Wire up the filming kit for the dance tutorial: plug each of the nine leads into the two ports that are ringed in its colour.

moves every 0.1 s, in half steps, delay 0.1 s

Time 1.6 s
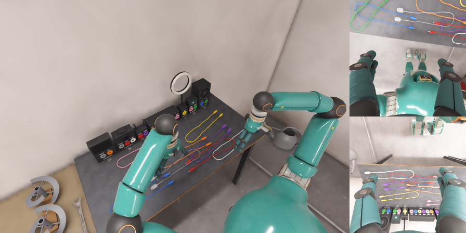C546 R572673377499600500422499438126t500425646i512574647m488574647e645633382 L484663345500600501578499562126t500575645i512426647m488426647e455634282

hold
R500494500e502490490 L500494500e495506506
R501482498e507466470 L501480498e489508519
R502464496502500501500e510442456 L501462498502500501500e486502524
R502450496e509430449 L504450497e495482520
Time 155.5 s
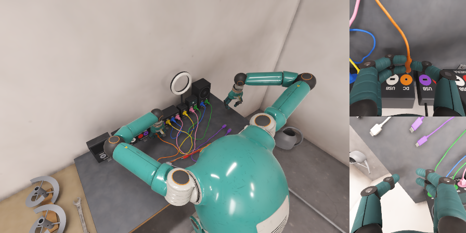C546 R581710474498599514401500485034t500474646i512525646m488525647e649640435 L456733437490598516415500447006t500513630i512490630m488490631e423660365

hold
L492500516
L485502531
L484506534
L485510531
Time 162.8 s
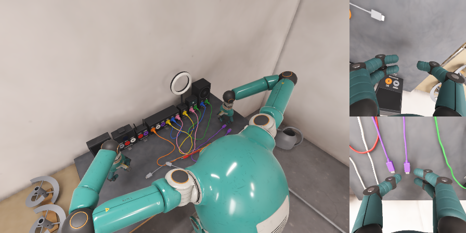C546 R569728458506599512434495575026t500478646i512521647m488521647e636646450 L415710362488599507448500415034t500526629i512475631m488475631e423640284

R500538500
R499546502e485510513
R500544500
R500536500
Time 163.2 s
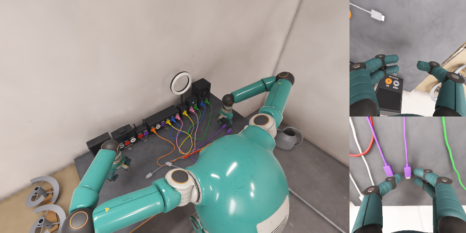C546 R569736458506599512434495575026t500478646i512521647m488521647e634648452 L415710362488599507448500415034t500526629i512475631m488475631e423640284

R503528499t500505500i500496500m500496500
R500520500i500495500m500495500
R500516500t500506500i500495500m500495500
R500510500t500506500i500495500m500495500
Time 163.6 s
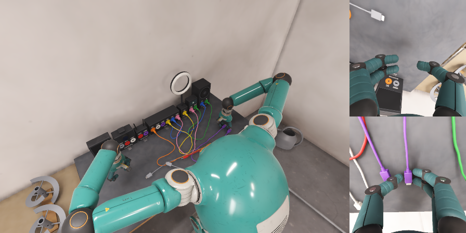C546 R569741458506599512434495575019t500482646i512518647m488518647e633651454 L415710362488599507448500415034t500526629i512475631m488475631e423640285

Rt500505500i500495500m500495500
Rt500503500i500495500m500495500
Rt500507497i500495498m500495498
Rt500519491i500486494m500486494
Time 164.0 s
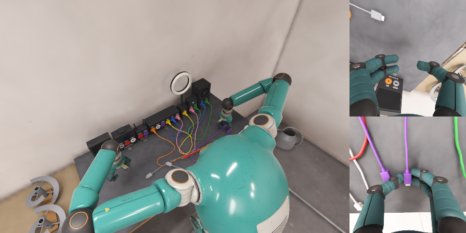C546 R569741457506599512434495575014t500484646i512514647m488515647e632651454 L415710362488599507448500415034t500526629i512475631m488475631e423640285

R499506502t500530483i500478489m500478489
Rt500532481i500476488m500476488
Ri500476488m500476488
hold
